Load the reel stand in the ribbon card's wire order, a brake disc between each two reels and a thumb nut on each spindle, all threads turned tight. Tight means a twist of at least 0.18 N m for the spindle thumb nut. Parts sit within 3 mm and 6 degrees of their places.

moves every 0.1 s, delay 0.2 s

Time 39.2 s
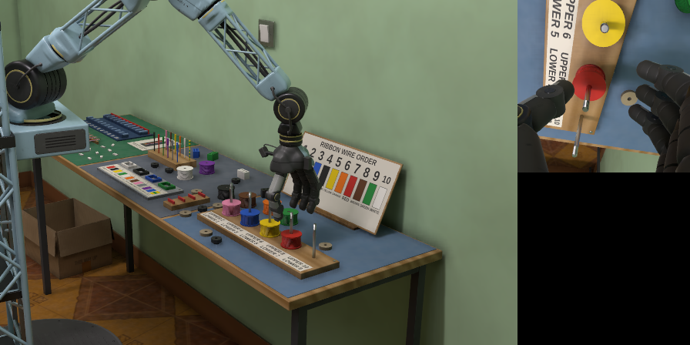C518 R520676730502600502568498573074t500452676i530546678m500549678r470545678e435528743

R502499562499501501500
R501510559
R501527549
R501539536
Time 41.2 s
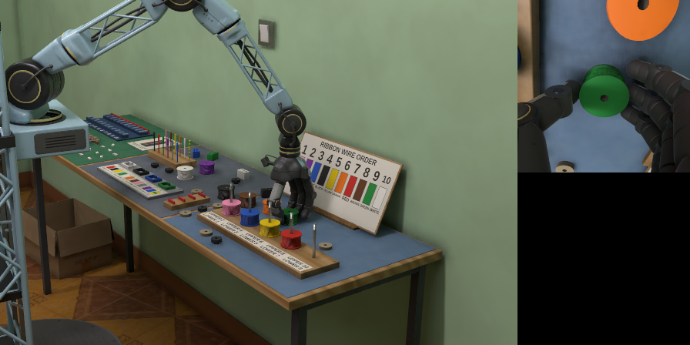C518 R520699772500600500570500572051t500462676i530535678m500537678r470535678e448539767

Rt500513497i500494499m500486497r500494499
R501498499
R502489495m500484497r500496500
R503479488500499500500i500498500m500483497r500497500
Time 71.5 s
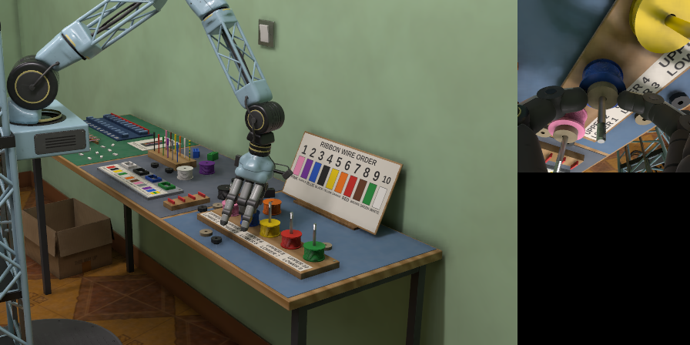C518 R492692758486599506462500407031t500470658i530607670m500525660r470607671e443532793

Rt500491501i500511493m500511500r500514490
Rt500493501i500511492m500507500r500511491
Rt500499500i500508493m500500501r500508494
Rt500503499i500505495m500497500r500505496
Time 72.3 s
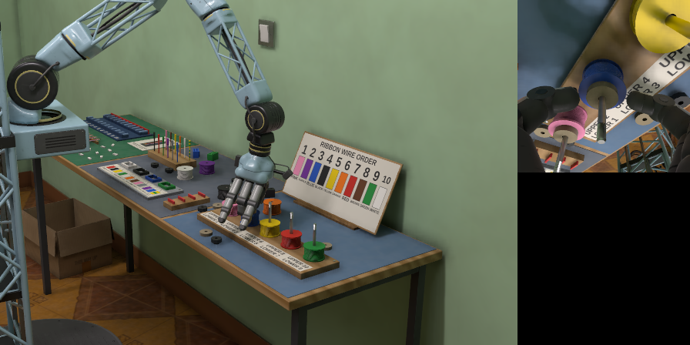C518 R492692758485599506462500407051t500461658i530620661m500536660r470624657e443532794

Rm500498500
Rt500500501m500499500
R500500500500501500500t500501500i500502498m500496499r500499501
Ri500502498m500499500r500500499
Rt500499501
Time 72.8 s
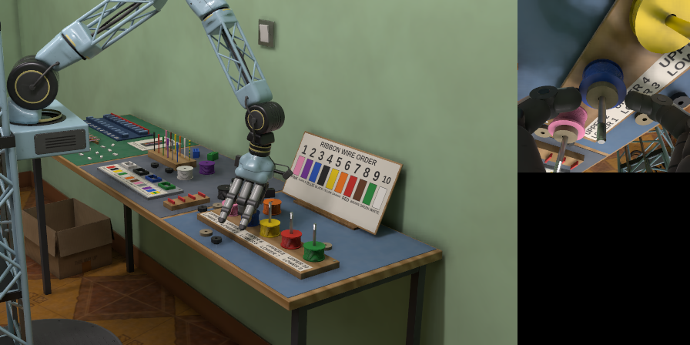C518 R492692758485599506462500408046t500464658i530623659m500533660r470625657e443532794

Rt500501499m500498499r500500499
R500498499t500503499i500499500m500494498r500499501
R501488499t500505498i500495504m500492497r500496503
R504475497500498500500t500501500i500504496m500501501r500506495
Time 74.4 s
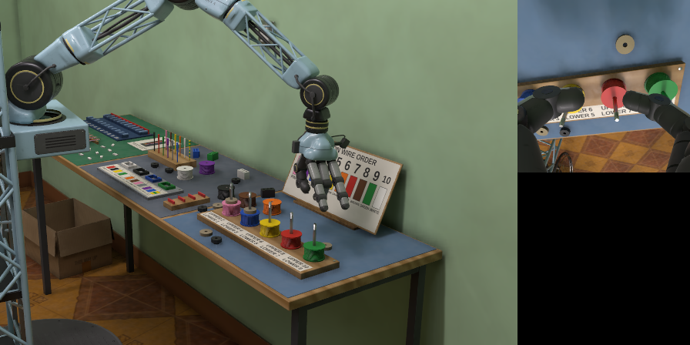C518 R536673731496600498545500411041t500467658i530625657m500531660r470625657e448538773

R511546493501487497500
R504535498500493498500
R500520500500498498500
hold
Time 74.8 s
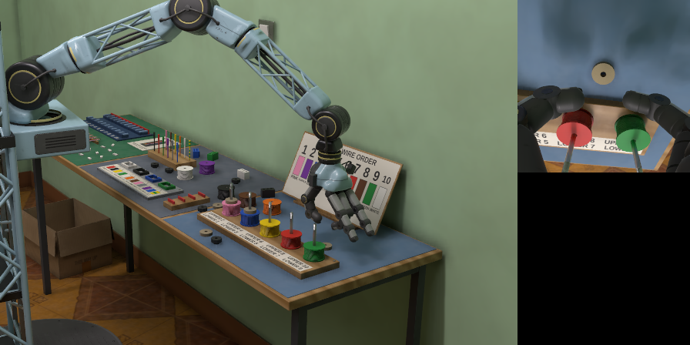C518 R544691726499600500566501425041t500467658i530625657m500531660r470625657e456554763

hold
R500500501
R500501501
hold
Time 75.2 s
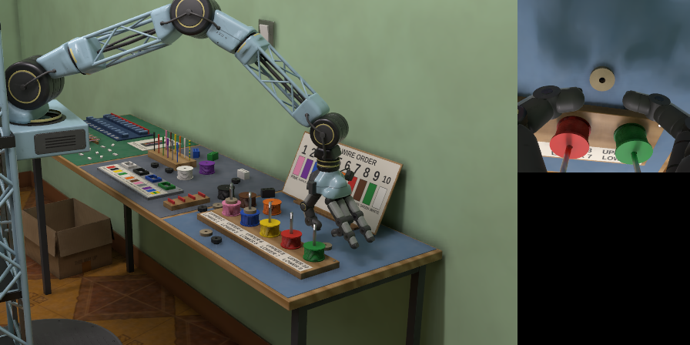C518 R544694725500600500566500425041t500467658i530625657m500531660r470625657e457557762

hold
R499500501
hold
hold
R500500500
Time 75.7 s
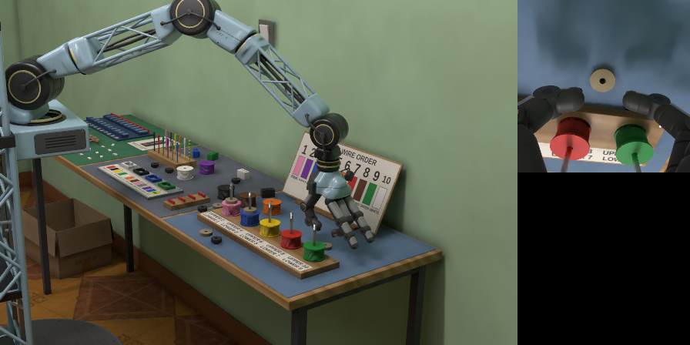C518 R543695726500600500566499425041t500467658i530625657m500531660r470625657e457556762

hold
R500505500
R501514500
R501521500
R501522500
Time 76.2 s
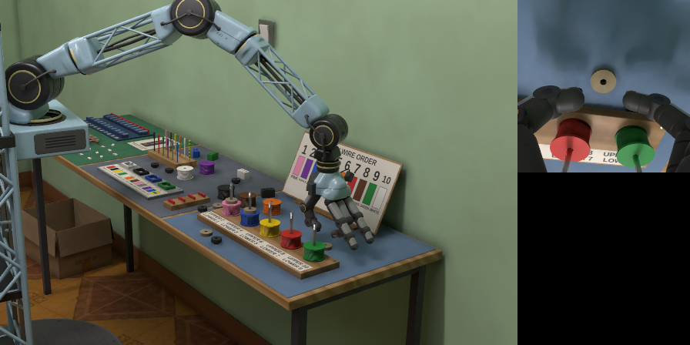C518 R543696726500600500566499425041t500467658i530625657m500531660r470625657e457557762

R500518500
R500513500
R500507500
hold
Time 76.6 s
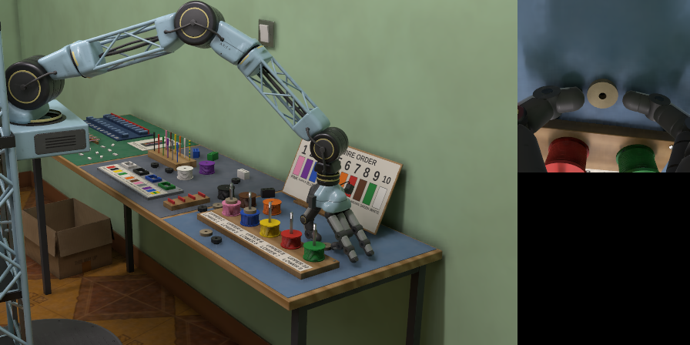C518 R544704726500600500566500425041t500467658i530625657m500531660r470625657e459563761

hold
Rt500502500m500498500
Rt500506500m500495500
Rt500509500m500492500
Rt500511500m500489500
Rt500510500m500490500
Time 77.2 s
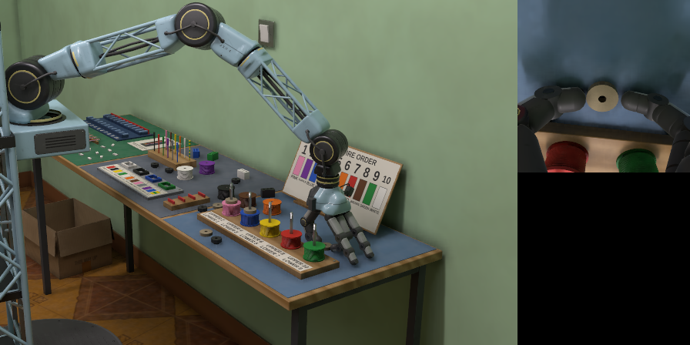C518 R544706726500600500566499425038t500468658i530625657m500529660r470625657e460564761

Rt500497500i500499501m500498499r500499501
Rt500498498i500496504m500496497r500496504
Rt500500497i500493506m500492495r500493506
Ri500492507m500493497r500492506
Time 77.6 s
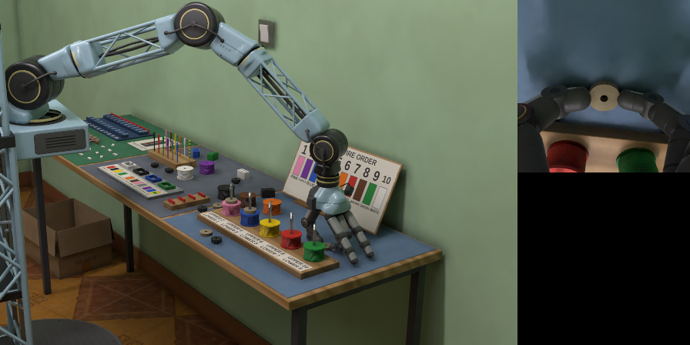C518 R544705726501600500566499425029t500473659i530625657m500525661r470624657e459564761

R499499501t500505499i500490508m500492498r500490508
R499489500500499500500i500491506r500492506
R498476498501496501500i500492505r500493505
R497459491501489501500t500506498i500495503
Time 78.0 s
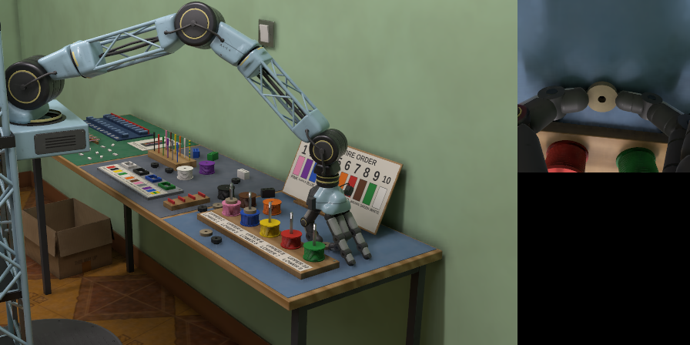C518 R544705726501600499566499425028t500471657i530617664m500523659r470616664e459563761

R494448483500481501500i500492505r500496502
R490447472500476500500i500492505r500496502
R486452462500473500500m500492497r500495503
R483460454500473501500i500496502r500494503
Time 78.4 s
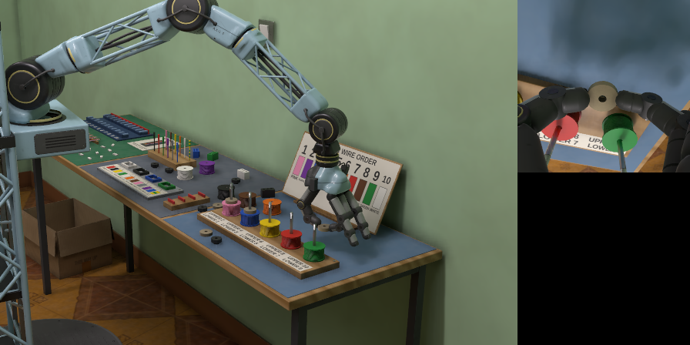C518 R542688721500600499580499440028t500472658i530606671m500523660r470607670e455553759

R483469453500476501500
R486482460500483501500
R489493469500489501500i500498501r500495502
R494500484
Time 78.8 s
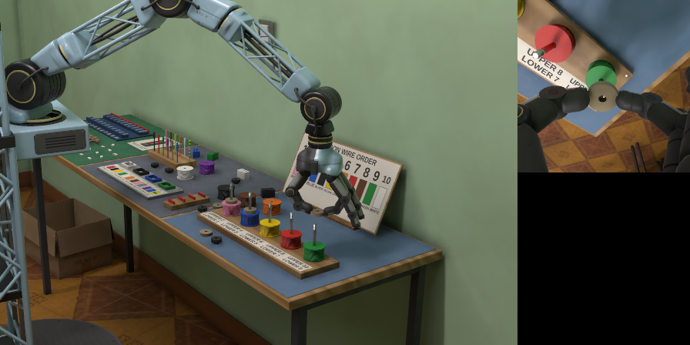C518 R535672703501600500596499473027t500472658i530600674m500523660r470601674e446542746

Ri500498501r500495502
R500500501500500500500
hold
hold
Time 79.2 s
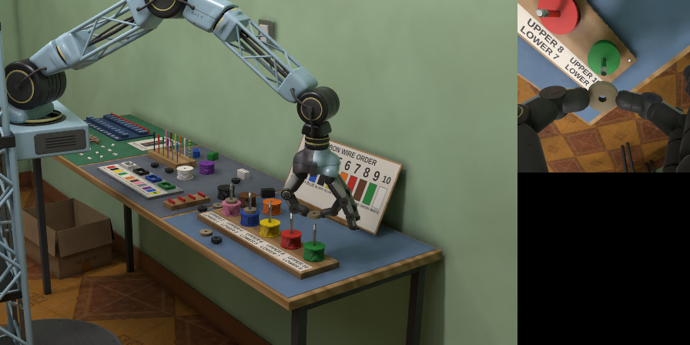C518 R533671697500600500598500479027t500472658i530598675m500523660r470596676e444542741

R500499500
hold
hold
R501499500
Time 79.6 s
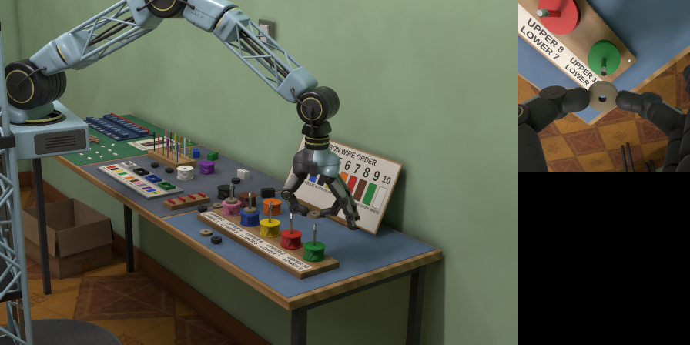C518 R533671697500600500598500479027t500472658i530598675m500523660r470595676e444542741

hold
R500499500
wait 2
R501507508
R503514514
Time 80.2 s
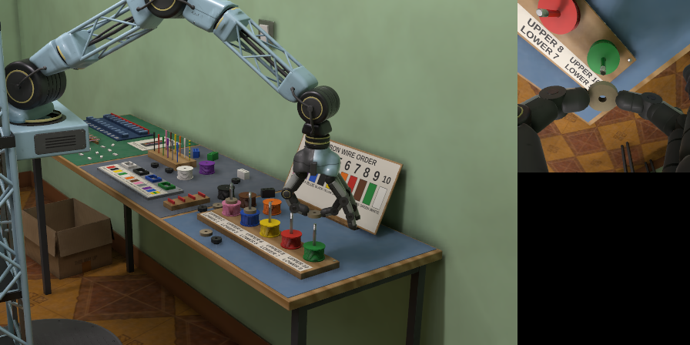C518 R533671696500600500598500479027t500472658i530598675m500523660r470595676e444542741

R502515512
R501511504
R499508500
R500508500
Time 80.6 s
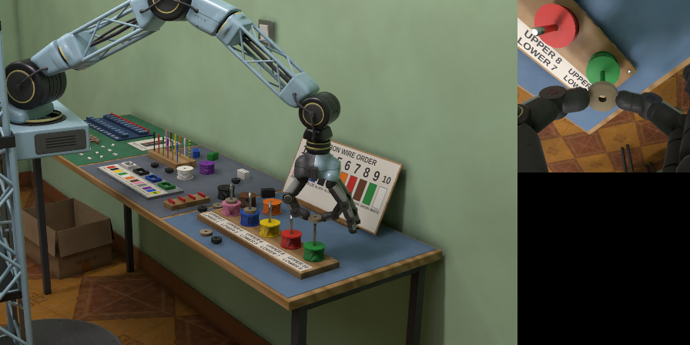C518 R534676701500600500598500479027t500472658i530598675m500523660r470595676e446544742

hold
hold
hold
hold
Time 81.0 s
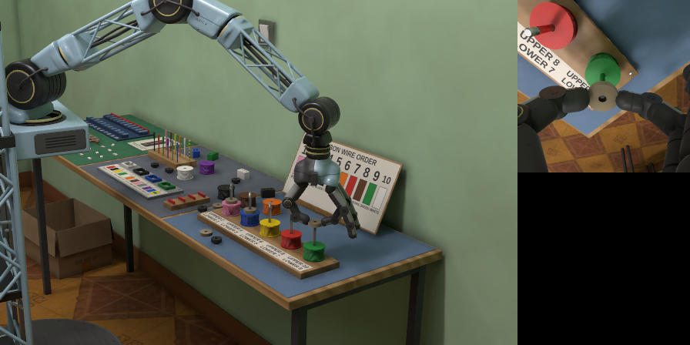C518 R534678700500600500598500479027t500472658i530598675m500523660r470595676e447545742

hold
hold
R499500500
R499501500
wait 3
R500504500
R500508500
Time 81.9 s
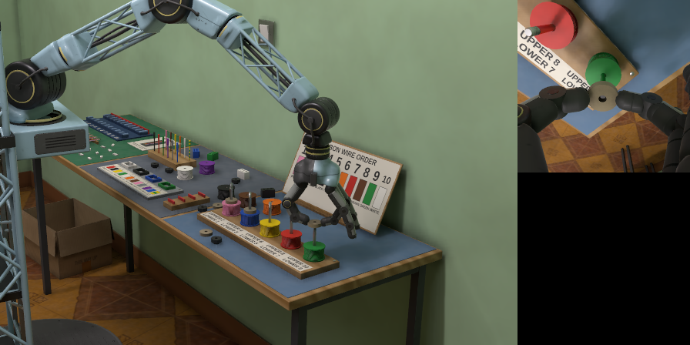C518 R534679700500600500598500479027t500472658i530598675m500523660r470595676e447545742

R500509500
R500505500
R500503500
R500505500
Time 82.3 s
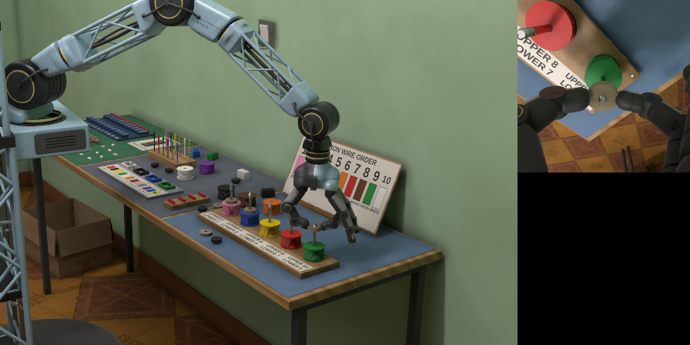C518 R534682700500600500598500479027t500472658i530598675m500523660r470595676e447547742

R500515500
R500523500
R500524501
R500518500
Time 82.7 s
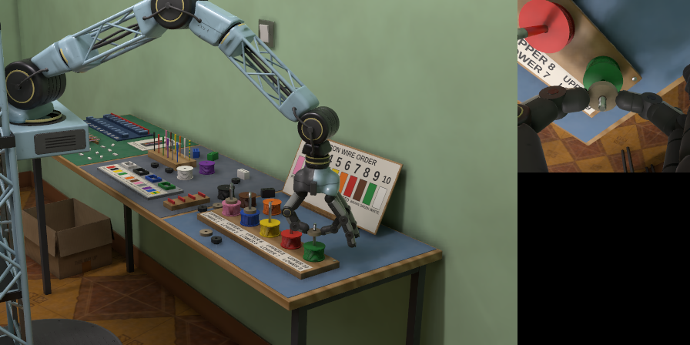C518 R534686700500600500598500479027t500472658i530598675m500523660r470595676e448549741

R500509500
hold
hold
Rt500503499i500499500m500494498
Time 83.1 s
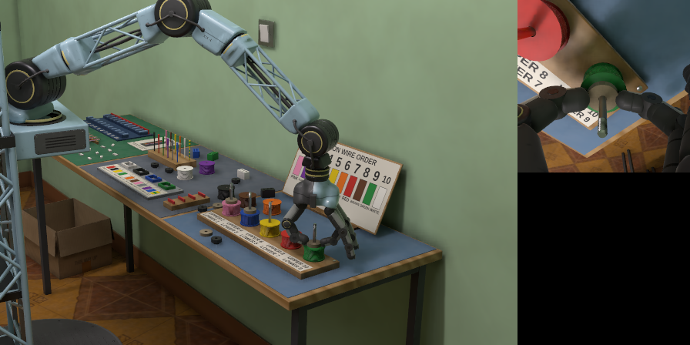C518 R534692700500600500598500479027t500473658i530598675m500523660r470595676e450553740

Rt500501499m500498499
R500500500500501500500t500499500i500501500m500501500
Ri500501500
Rt500499500
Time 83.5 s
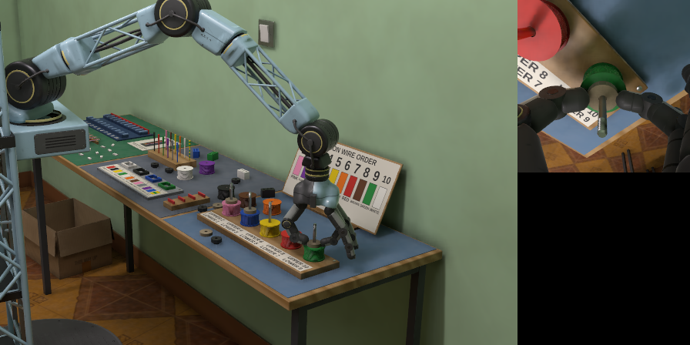C518 R534692700500600500598500479029t500472658i530597675m500524660r470595676e450553740

R500498501t500499500m500501500
R499484502500498500500t500496500m500503500
R497467505500497500500t500493501i500508495m500507500r500510495
R493451514500497500500t500495500i500515491r500519489
R489447525500497500500t500498500i500520487m500503500r500520488
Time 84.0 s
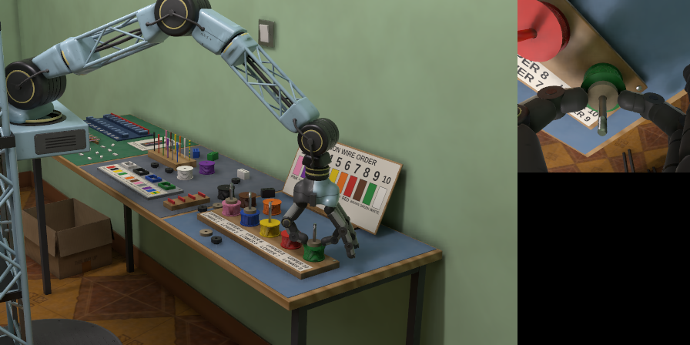C518 R534690701500600500598500479032t500470658i530598675m500526661r470595676e450552741

R488457532i500516489r500519487
R487473531i500511491r500513491
R492489519i500507494r500508494
Rr500504497
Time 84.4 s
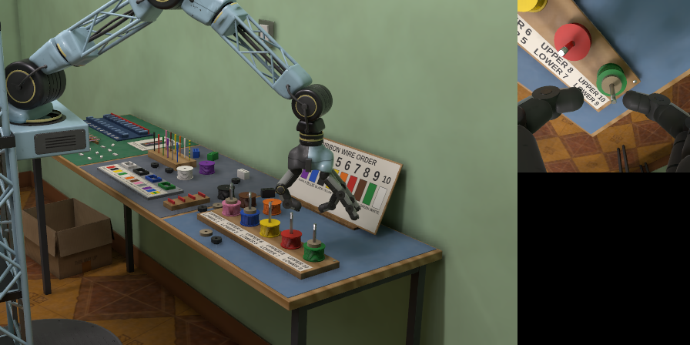C518 R530671709501600500599499483042t500466658i530617664m500531661r470616664e442535748

Ri500503497
Rr500501499
hold
Rt500494507i500496503m500507506r500496503
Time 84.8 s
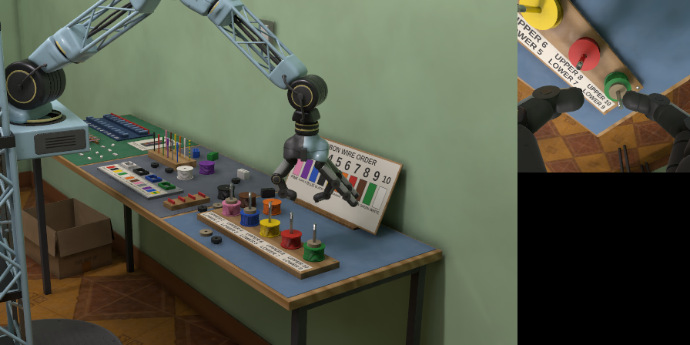C518 R528668714500600500599500483041t500466658i530624658m500531661r470624657e440532751

Rt500478517i500485511m500525516r500488509
Rt500457520i500474517m500546518r500478515
Rt500450512i500472517m500550510r500475514
Rt500461503i500479511m500534502r500483508
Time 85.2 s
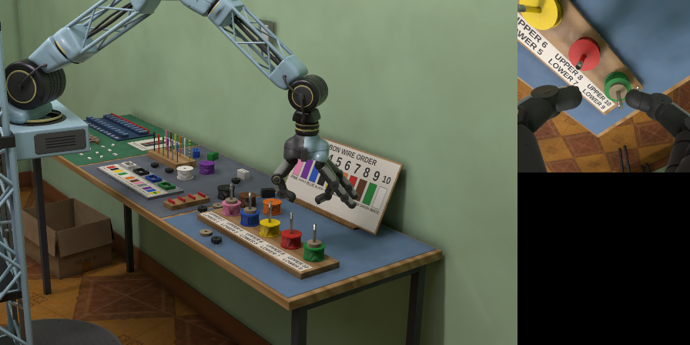C518 R528668714500600500599500483056t500460665i530620661m500539668r470617664e440532750

hold
Rt500491497m500505499
Rt500497499r500501498
R499499502t500500499i500497501m500498500r500499499
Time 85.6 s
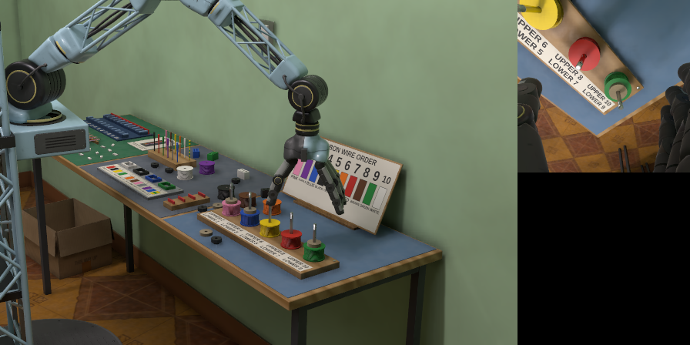C518 R528668714500600500599500483152t500412678i530593677m500588678r470590680e440532750

R495495512t500504500i500494501m500494500r500495500
R490492525t500508500i500491500m500491500r500492500
R483492541t500510500i500489500m500490500r500490500
R477497553t500510500i500489500m500490500r500490500
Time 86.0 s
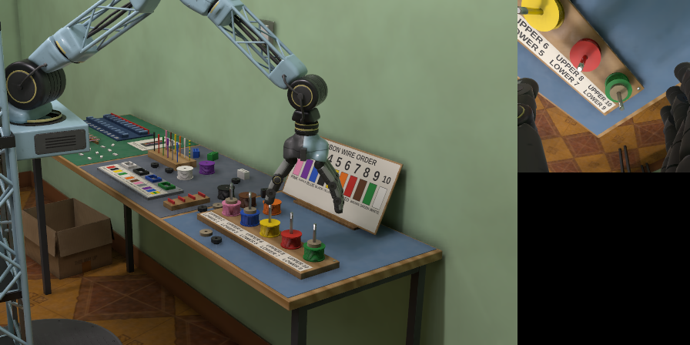C518 R527667716500600500599500483152t500410676i530588678m500587678r470588678e440531751

R475501560t500509500i500490500m500490500r500490500
R474504561t500507500i500489500m500489500r500489500
R474505561t500506500i500489500m500489500r500489500
R474506560500499500500t500506499i500489500m500489500r500489500
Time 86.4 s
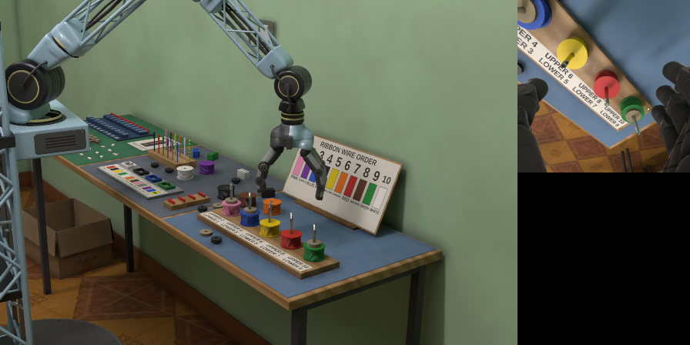C518 R519666736500600500599500483130t500421677i530574678m500574678r470575679e434521763

R475505561t500507499i500489500m500489500r500490500
R475506561501499501500t500508499i500489500m500489500r500489500
R474506561501499501500t500509500i500489500m500488500r500489500
R474506560t500510500i500489500m500488500r500489500
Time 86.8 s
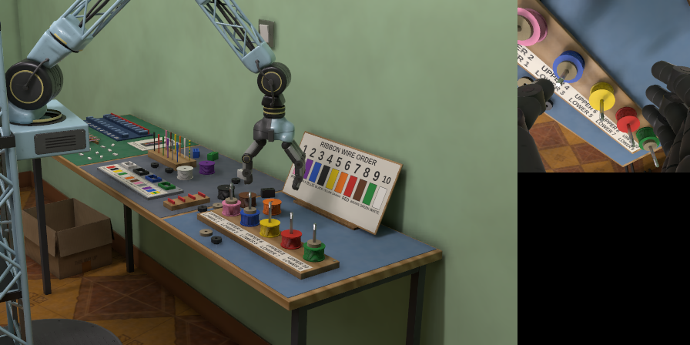C518 R508668762501600499599499484109t500429676i530561678m500561678r470562678e429514776

R474505561500499500500t500510500i500495500m500495500r500490500
R475506561t500510500i500495500m500496500r500495500
R475506561501499501500t500510500m500498500r500496500
R474506560501499501500t500510500
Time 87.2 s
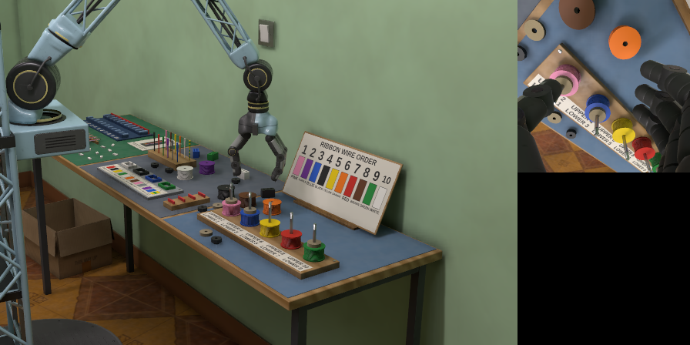C518 R498670784501600500599499485089t500437676i530550678m500549678r470551678e424511789

R474506560t500501500i500498500m500498500r500497500
R474506561500499500500t500503499i500496499m500496499r500497499
R475506561t500502500i500499500m500499500r500500499
R474506560500499500500t500501500
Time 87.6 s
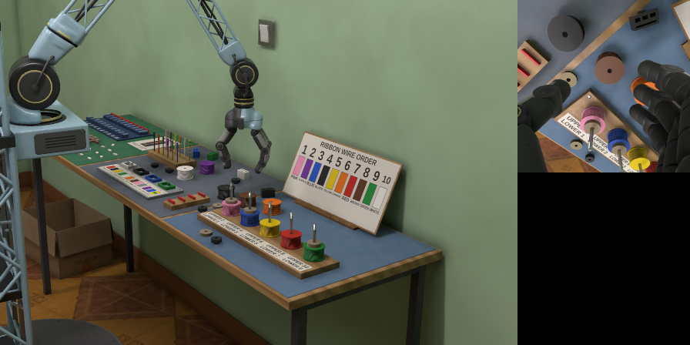C518 R486673812500600500599500486075t500448676i530547678m500547678r470546678e419509803

R474506560t500504500i500499500m500499500r500499500
R474506560501498500500t500503500i500501500m500501500r500501500
R475506561
R475507560i500501500
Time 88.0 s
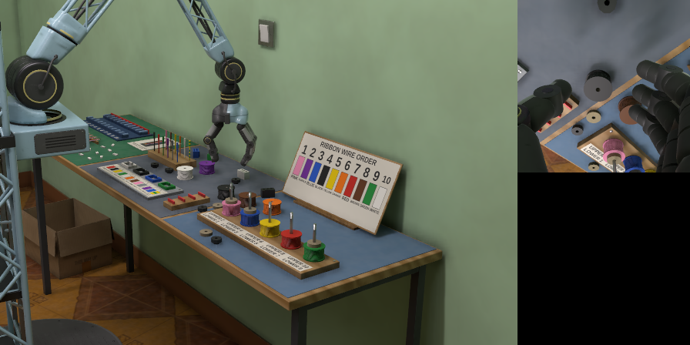C518 R475676838501600499599499487073t500449676i530546678m500545678r470545678e413510818

R474508560
R474510560
R476513558
R477518554500499500500
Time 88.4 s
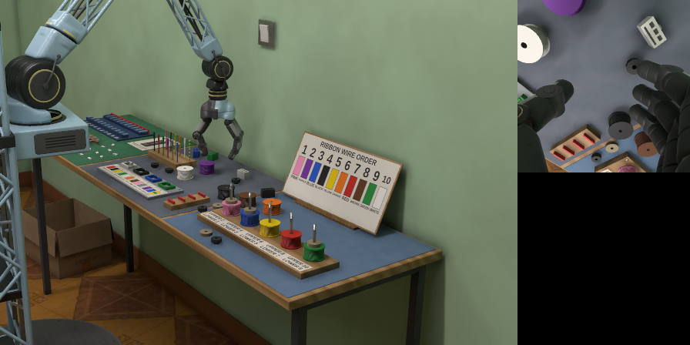C518 R464679863501600500599499489071t500451676i530546678m500546678r470546678e407513832

R483522541
R489522526
R495514511
hold
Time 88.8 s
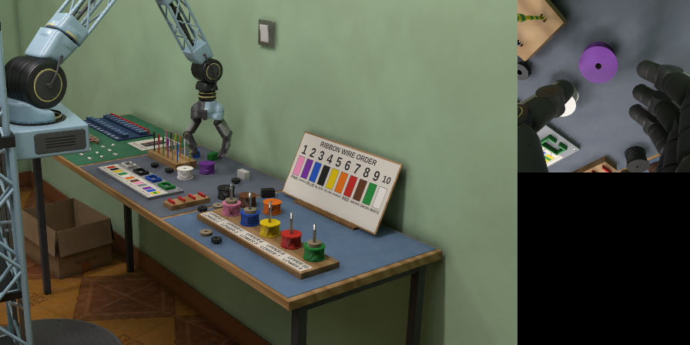C518 R455686885501600499599499489071t500452676i530546678m500546678r470546678e403520847

hold
hold
R501513499t500502500i500498500m500498500r500499500
R502524499t500505500i500495500m500495500r500495500
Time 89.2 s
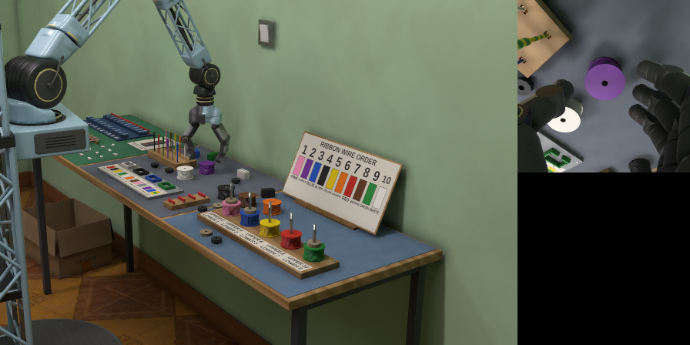C518 R454689888501600499599499490071t500452676i530546678m500546678r470546678e403523850

R501525499t500509500i500491500m500491500r500492501
R500516500t500511500i500489500m500489500r500489500
R500507500501501500500t500512500i500488500m500488500r500488500
Rt500502500i500499500m500499500r500499500
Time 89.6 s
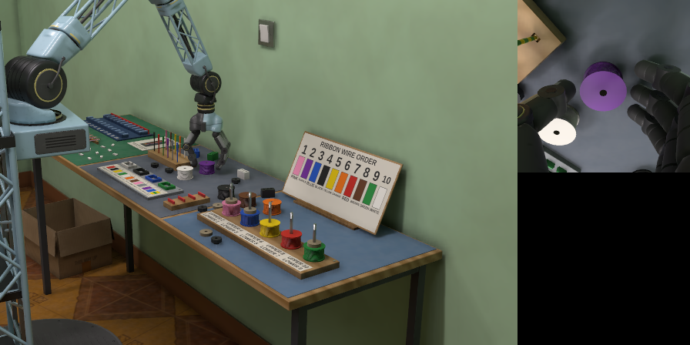C518 R454697888500600499599500490063t500455676i530542678m500542678r470542678e406528852

Rt500506498i500498499m500498499r500498499
Rt500511497i500497499m500495499r500497499
Rt500515496i500493498m500492498r500494498
Rt500512497m500491498r500495499
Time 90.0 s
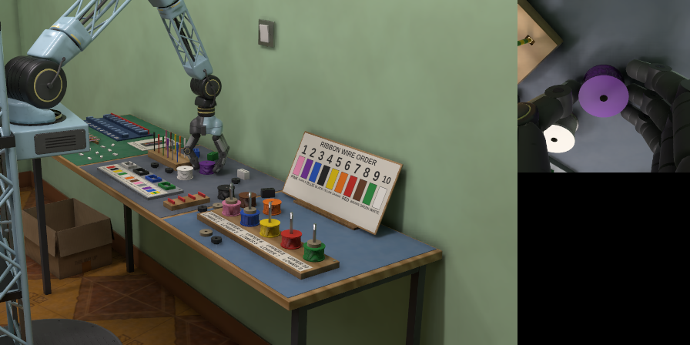C518 R454699888500600500599500489050t500462676i530534678m500536678r470535678e408529852

Rt500513497i500494499m500487497r500494499
R500498499m500484497
R501489493i500497500r500496500
R503479483500499500500i500498500m500483497r500497500
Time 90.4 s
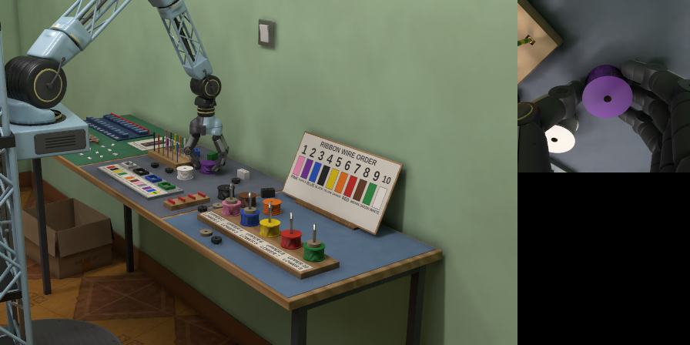C518 R454699888500600500599500489047t500468675i530528676m500538678r470529676e408529852

R507472465i500498500m500482497
R511470450
R513473440t500512497i500497500m500481496r500499500
R513477437
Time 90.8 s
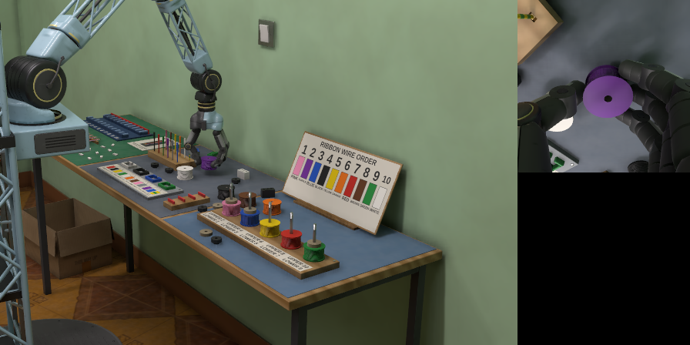C518 R455692881501600500599499490046t500468675i530525676m500538679r470525676e407522846

R513481436
R514482435
R514482435
R513482435499499500500t500511498i500499500m500482496
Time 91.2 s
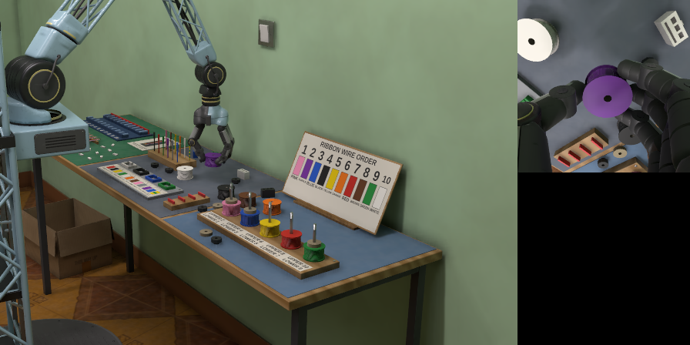C518 R461682855501600501599499490046t500468675i530524677m500537679r470524676e409512828

R513483435
R513483436t500510498
R514483436i500500499m500486498r500501501
R513483435t500509498i500501500m500487498
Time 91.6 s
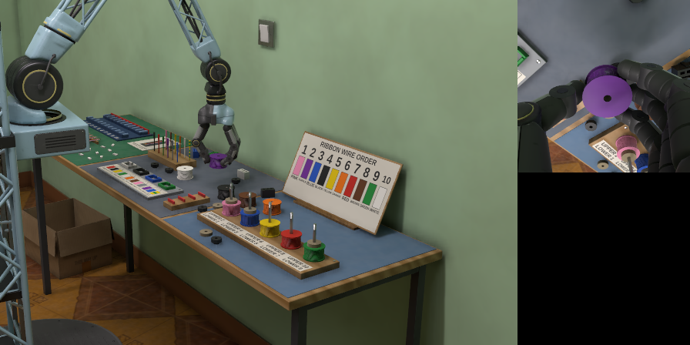C518 R467674828501600501600499491046t500468675i530524677m500537679r470524676e410505810

R513484435t500508498r500502500
R513485435499499501500t500507498m500487497r500501500
R514486436t500505499i500501500m500488497r500501500
R513488438m500485497
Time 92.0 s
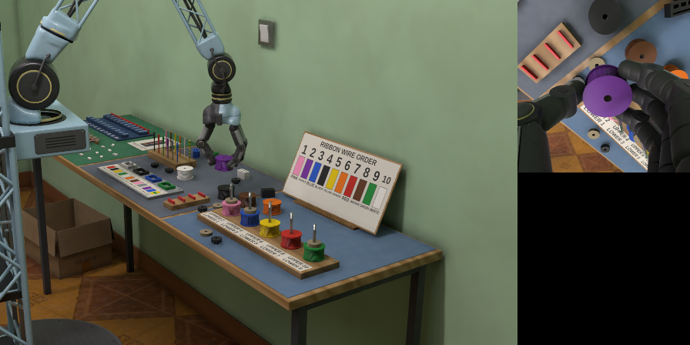C518 R472667801501600501600499491047t500468676i530525677m500538679r470525677e409500794

R510494449
R507499463t500507498m500485497
R505502481t500509498i500499500
R502501493
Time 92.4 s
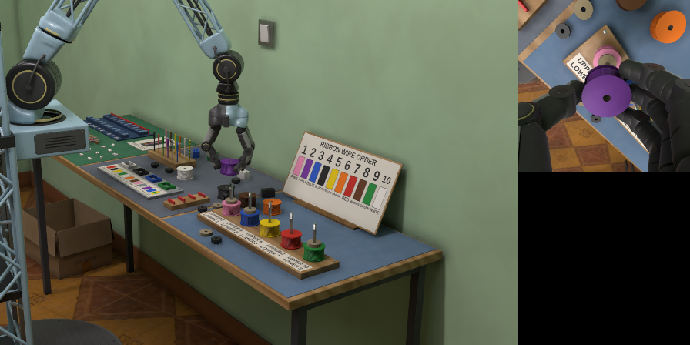C518 R477663775500600500600500491047t500467676i530525677m500537679r470526677e410499781

hold
hold
R499509514500500498500
R498518526500500497500
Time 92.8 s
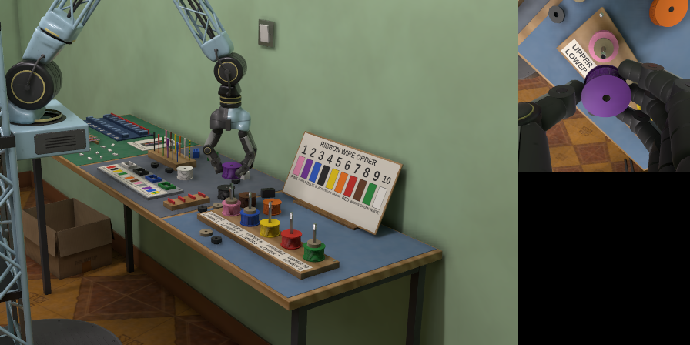C518 R479663770500600500600500492047t500466676i530525677m500536679r470526677e411500779

R498519522
R499513508t500508498i500501500m500487497
R499509499
R500507499
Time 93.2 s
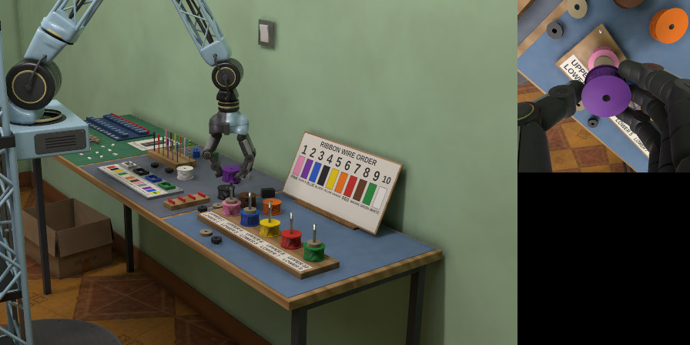C518 R478669778502600500600498492047t500467676i530525677m500536679r470526677e413502782

R500504501
Rm500486496
hold
hold
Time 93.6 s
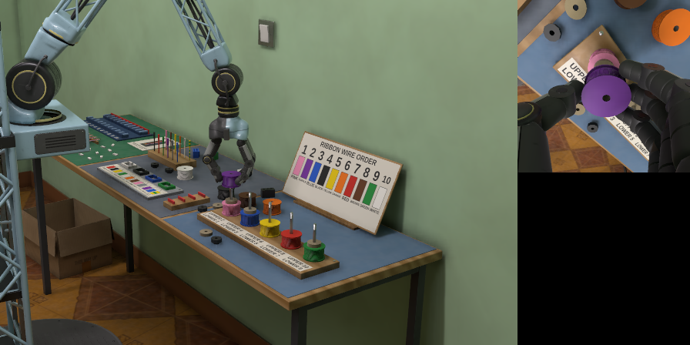C518 R478672777502600500600498491047t500466676i530525677m500536679r470526677e416504782

R500504500
R500508500t500510498i500499500m500485497r500499500
R500508500
R500505500
